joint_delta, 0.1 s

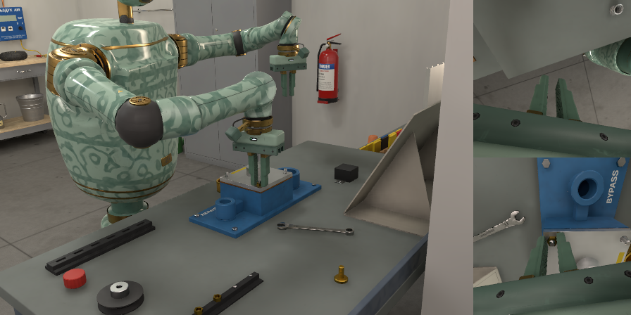R joints 82 34 -79 101 -140 116 125, 477 -144 97, 0 0 -100, -99 15 0, 15. L joints 93 72 -73 114 140 -128 34, 418 361 212, 0 0 -100, -80 -59 0, 13. Torso joints 329. Base. Camera 799 -1126 491, -34 89 -31, 94 35 -4

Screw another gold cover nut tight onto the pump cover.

R500500501499500501503508 B500500500
